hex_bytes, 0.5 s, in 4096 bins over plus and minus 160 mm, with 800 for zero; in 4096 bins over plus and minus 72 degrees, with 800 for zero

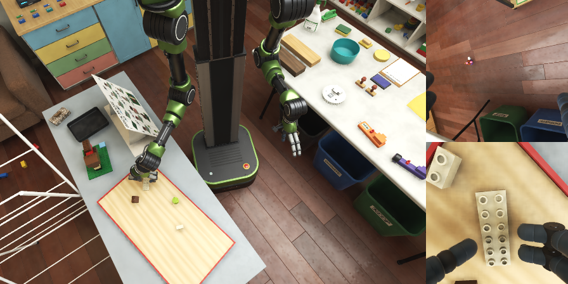R -390 1295 483, -2 100 0, 100 2 7, 37, tips 0 -27 129, 12 27 131, -12 27 131. L 326 1154 594, 14 84 -53, -21 55 81, 126, tips 0 75 145, 12 -74 147, -12 -73 147. Base. Camera 2107, -3 88 47, 100 3 0

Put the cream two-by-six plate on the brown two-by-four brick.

800805881800800800DDE8008C07BC80075F7D880075F7D8800800800800800800000800800800800800800800800800800800800
